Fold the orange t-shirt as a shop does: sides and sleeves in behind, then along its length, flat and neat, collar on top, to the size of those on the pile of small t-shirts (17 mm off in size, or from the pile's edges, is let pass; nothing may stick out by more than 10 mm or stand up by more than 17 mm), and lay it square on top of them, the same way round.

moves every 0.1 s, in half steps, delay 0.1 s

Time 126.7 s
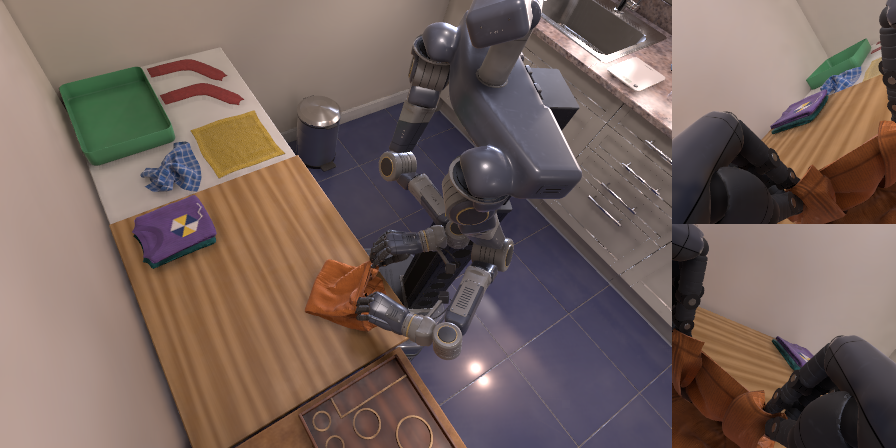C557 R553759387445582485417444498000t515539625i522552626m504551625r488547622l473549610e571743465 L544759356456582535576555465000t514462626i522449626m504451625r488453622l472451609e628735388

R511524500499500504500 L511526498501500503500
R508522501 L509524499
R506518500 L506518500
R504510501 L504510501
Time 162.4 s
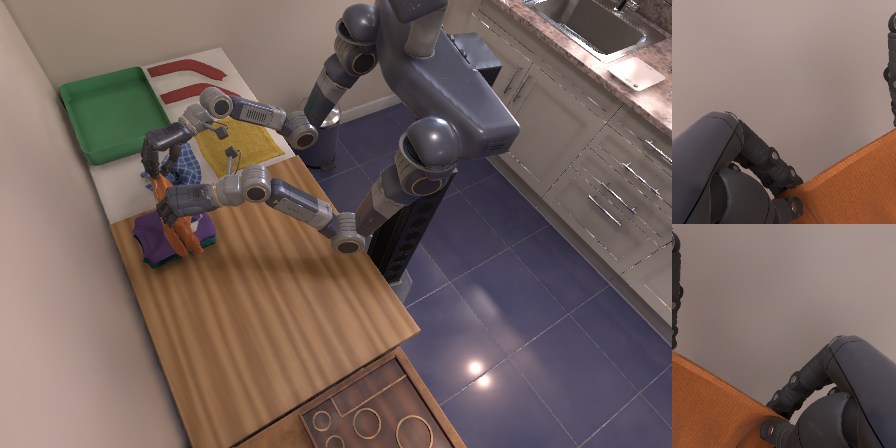C557 R401718423467582453431445453002t518535625i522552626m509552627r488547621l473549609e492735489 L416718394443582500578555529001t514464625i522448626m505447627r487452622l472451609e528738398

R434498509499496502500 L440498512497494501500
R435498508499496502500 L441498510499494502500
R437498504499496504500 L442498506501494503500
R439502503499496504500 L444504502499496502500
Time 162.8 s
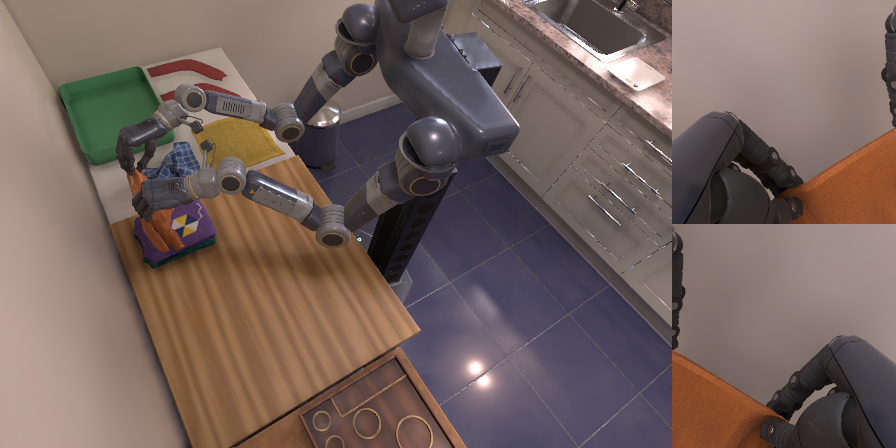C557 R385718425467581452433444451002t518535625i522552626m509552627r488547621l473549609e482728489 L401718397442582497577556532001t514464625i522448626m505447627r487452622l472451609e519732400

R442508500499496502500 L445510498499496502500
R444514496499496502500 L449514498499496502500
R446516495 L452518497499496502500
R453516495499498502500 L455518496501496503500
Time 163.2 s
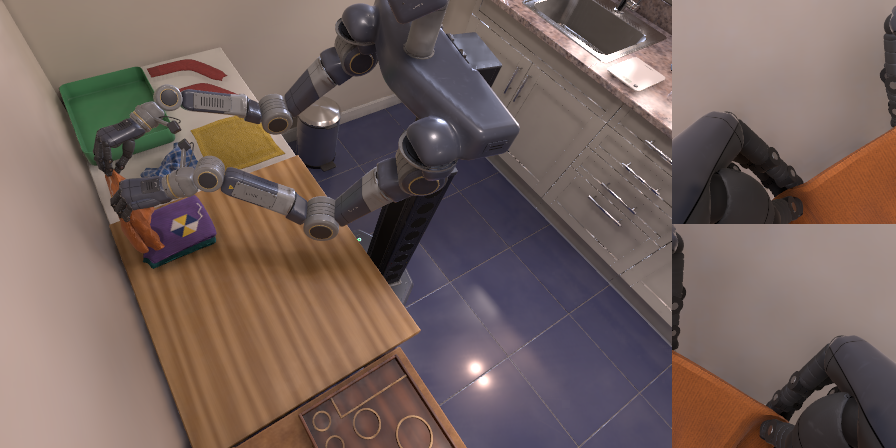C557 R373721424468581450435443449002t518535625i522552626m509552627r488547621l473549609e475721488 L390721397442581494576556533001t514464625i522448626m505447627r487452622l472451609e513727401

R457516494499496502500 L460518493
R463516495 L466516494499498502500
R472512496 L472512494
R486506497 L487506495
